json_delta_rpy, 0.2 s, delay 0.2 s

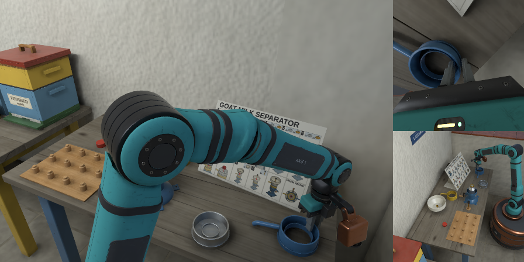R 598 -410 35, 0 0 -100, 71 -71 0, 18. Camera -103 -331 724, 79 35 -50, 41 -91 0

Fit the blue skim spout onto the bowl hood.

{"arm": {"grip": 0.00}}
